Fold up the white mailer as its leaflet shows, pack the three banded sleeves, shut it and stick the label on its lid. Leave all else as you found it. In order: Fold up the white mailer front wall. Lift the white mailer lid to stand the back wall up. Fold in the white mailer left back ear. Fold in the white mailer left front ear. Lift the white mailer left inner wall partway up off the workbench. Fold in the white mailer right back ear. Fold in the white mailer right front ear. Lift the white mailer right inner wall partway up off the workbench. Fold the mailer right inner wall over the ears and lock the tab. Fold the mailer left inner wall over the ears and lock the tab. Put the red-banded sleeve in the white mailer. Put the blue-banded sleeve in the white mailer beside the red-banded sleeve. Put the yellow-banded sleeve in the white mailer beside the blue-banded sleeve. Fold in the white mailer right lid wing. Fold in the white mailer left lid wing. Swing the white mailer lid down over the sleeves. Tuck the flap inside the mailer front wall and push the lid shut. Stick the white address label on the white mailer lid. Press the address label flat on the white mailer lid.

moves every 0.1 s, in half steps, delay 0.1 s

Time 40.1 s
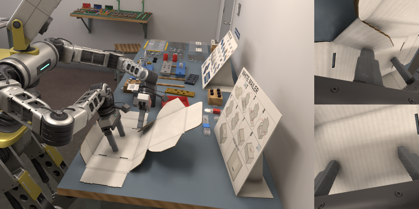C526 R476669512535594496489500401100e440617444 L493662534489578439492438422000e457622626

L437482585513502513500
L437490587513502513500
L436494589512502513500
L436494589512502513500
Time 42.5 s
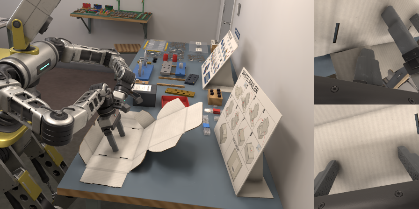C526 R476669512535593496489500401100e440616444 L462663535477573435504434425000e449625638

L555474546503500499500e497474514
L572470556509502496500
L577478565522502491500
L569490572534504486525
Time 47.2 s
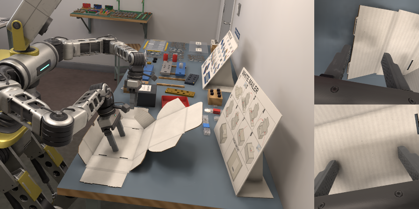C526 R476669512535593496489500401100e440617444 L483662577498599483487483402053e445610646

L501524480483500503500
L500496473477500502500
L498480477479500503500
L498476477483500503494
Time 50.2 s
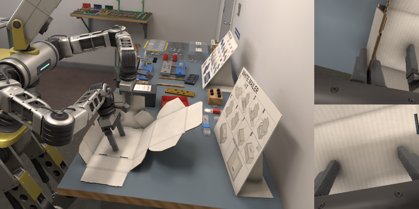C526 R476669513535594496489500401099e440617444 L480647554500600501488501401003e457594627

L511502572430500510524
L512472566452500507500
R500518496 L509442540476502504500
R500500496 L503434495493508501500
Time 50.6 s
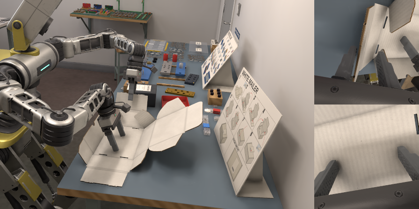C526 R476669513535594496489500401099e440617444 L482645567496591460488459409034e443602647

R498480481504500504472e487484478 L496446453504524496500
R492460445516498508500e450474430 L492472427513550488500
R486454412527496513460 L488494416516570481516
R484468394530496515472 L488510411517578479500
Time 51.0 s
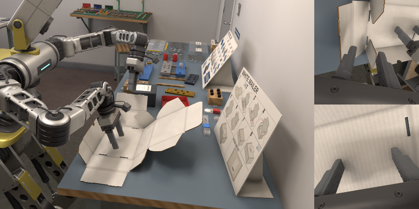C526 R475664507532595501489504401071e436614438 L482634560491592461469460414034e449598641

R490480390530496515460 L489518414515580479540
R504486388530496517471 L489530419515580479540
R527484393530496517484 L490544430515580479540e532496404
R553484403529496514500 L494564450517580479540
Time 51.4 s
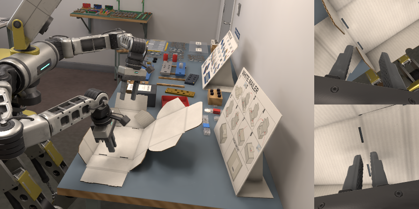C526 R474659481519595526490528404000e410612417 L479639540488598481416480449073e462596615

R573486420529496514500 L497576470515578479500
R587494443525494513500 L498580486514574480500
R590504462521496511500e571508542 L501580494513566484500
R589518495513498506500e581506554 L502582496507540490500
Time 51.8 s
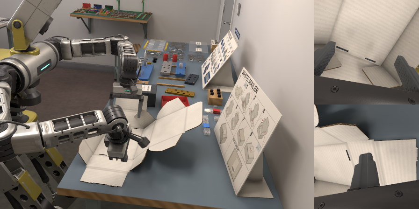C526 R488656467509590543490544411000e415614420 L478653534496600496400496495100e464599606

R582530523 L500584496
R551534541 L499568497
R517530542 L499546497
R497518528 L499522497501500498500
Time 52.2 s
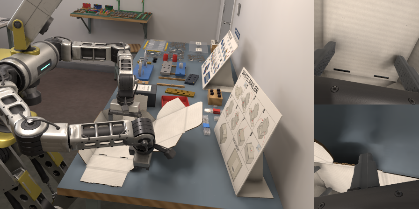C526 R504662470506587549489549414000e429616431 L478669533500600500401500512100e465607604

R499508511 L498522499500500500500
hold
hold
hold
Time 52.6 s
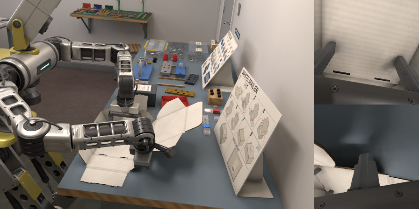C526 R503663473507587548489549413000e429617431 L478670533500600500401500513100e465607603

hold
R503502499
hold
hold
R503502499
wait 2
R474500507502500501500
R446496513506498501500
R427486521513498500500
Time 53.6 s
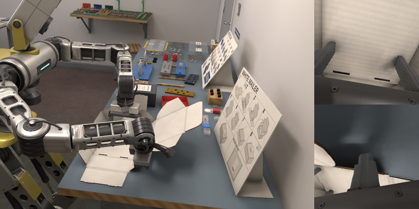C526 R500663474507587549489549414000e425617427 L478670533500600500401500513100e465608603

R426474532519500498500
R437474554523500498500e447500467
R456482570523500498500e472502484
R479496577
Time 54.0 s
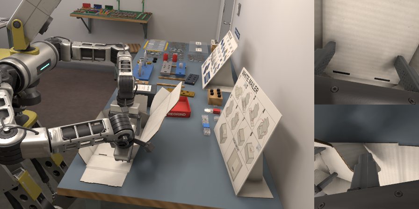C526 R487658481508581559490559420000e416618421 L478670533500600500401500513100e465608603

R499508573506498501500
R517518564
R530524551
R542528537
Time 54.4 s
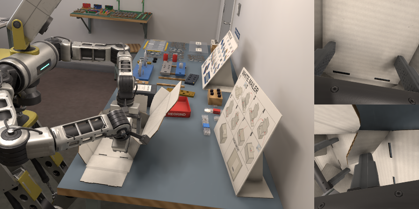C526 R485659496508576564491565424000e419620424 L478670533500600500401500513100e465608603

R540528522
R513508497496500504500
R478486473492500512500
R446472451491500513500
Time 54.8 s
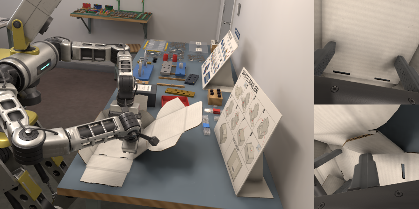C526 R491663501506577563490564424000e426622429 L478670533500600500401500513100e465608603

R427472437490498515500
R418480432492498516500e438468454
R416490431492498516500e432472457 Le501502498
R414494430492498516500
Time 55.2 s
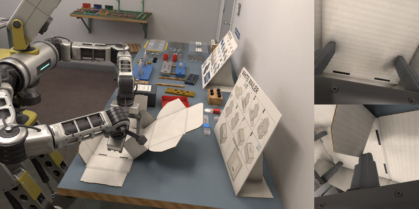C526 R474657487497582557484556419000e412615419 L478670533500600500401500513100e465607603

R415494428492498516500
R412496434490498515500
R408498447491498513500
R402506473496498509500
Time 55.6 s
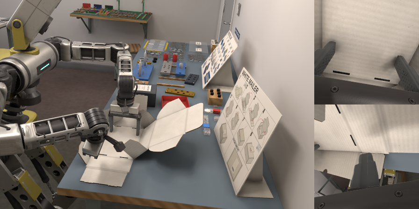C526 R458656474489584553479550416000e400612413 L478670533500600500401500513100e465607603

R404514504
R437532542
R481544564
R529530546506500496500
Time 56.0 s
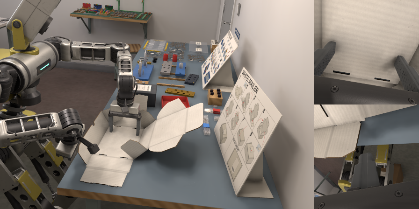C526 R440659475485585551478547415000e386609411 L478670533500600500401500513100e465607603

R562506515511504492500
R579484504517504493500
R588478512520504496500
R581478538523506498500e559512516
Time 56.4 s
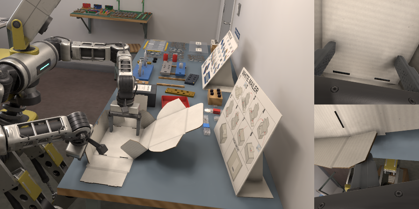C526 R449661480490582557479554418000e393613412 L478670533500600500401500513100e465607603

R567480558521506497500
R545494567514504498500
R523506570
R501518565
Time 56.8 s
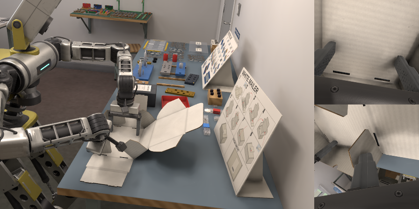C526 R463658493492573568477565428000e408617417 L478670533500600500401500513100e465607603

R485524557
R471528544
R470526530
R491508500
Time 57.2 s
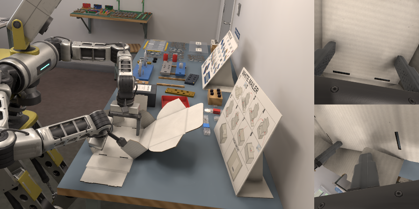C526 R460662504492573568477565428000e410619418 L478670533500600500401500513100e465607603

R520488470
R542474443496500498500
R555470427490498497500
R555478418478496496500
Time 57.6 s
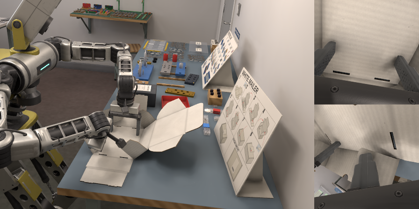C526 R462660499493573568477565427000e409618418 L478670533500600500401500513100e465607603

R548490412465496494525e520472505
R527500406456496494500e505468498
R507504401454496493538
R495516399454496493500
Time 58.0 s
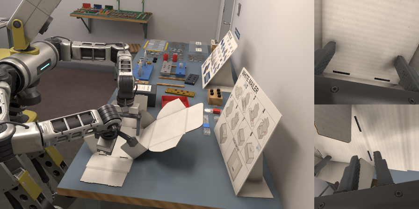C526 R471657481495587549482548414025e412613418 L478670533500600500401500513100e465607603

R491526402457496492510
R494526423457496492500
R496520449459496493500
R499512475473498496500
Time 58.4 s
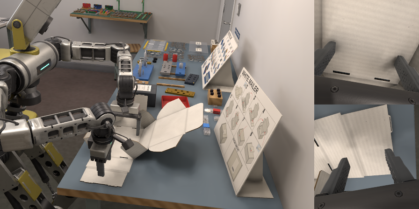C526 R470661461499598519487519403060e407610416 L478670533500600500401500513100e465607603

hold
hold
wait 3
R502504501
hold
